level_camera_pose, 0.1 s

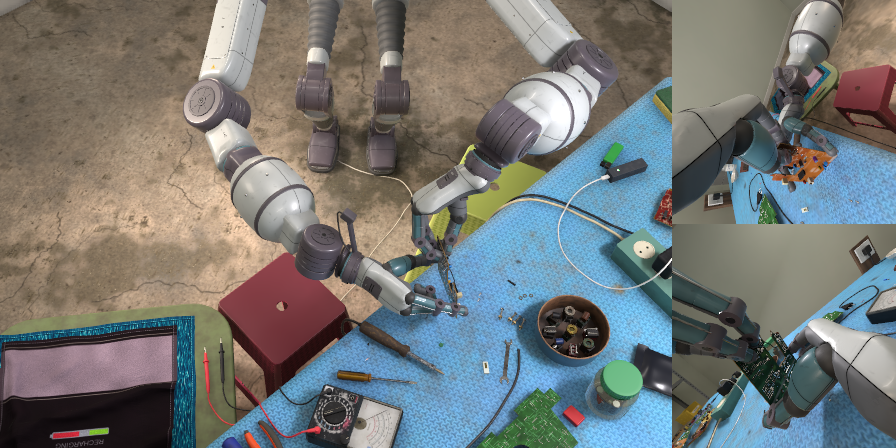R 212 1309 756, 95 24 20, 24 -13 -96, 77, tips 22 -9 152, 22 121 155, 8 54 92. L 192 1222 786, 9 90 -42, 99 -3 15, 0, tips 20 -48 153, 28 -64 154, 5 -64 155. Camera 1397, 0 83 56, 100 0 0
R553827439595524520524487404077t500500500i500500500m500500500 L548805446509590458599497515000t500500500i500500500m500500500

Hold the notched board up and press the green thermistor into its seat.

R553827439595524520524486404073t499501500i501495501 L548806446509590458599497515000t502470487i501520491m501509496
